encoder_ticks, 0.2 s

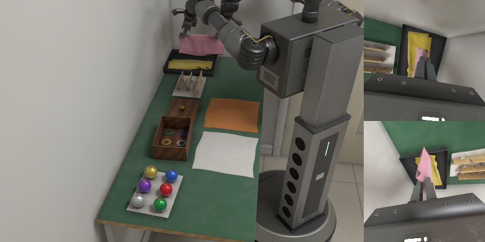R joints 105 -6 -101 70 -72 -1 117, 627 55 216, 36 10 -93, -73 64 -21, 10. L joints 106 7 -119 53 -68 10 9, 746 192 215, 35 10 -93, 74 -64 21, 3. Torso joints 705. Base. Camera -988 1119 1120, 71 -36 -61, -48 -88 -4
3242,1976,894,2846,1228,2038,3380,10,3259,2125,688,2646,1279,2166,2153,3,705,0,0,2048

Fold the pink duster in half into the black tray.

3244,1979,897,2856,1226,2035,3386,6,3263,2130,693,2661,1277,2159,2160,6,705,44,0,2047
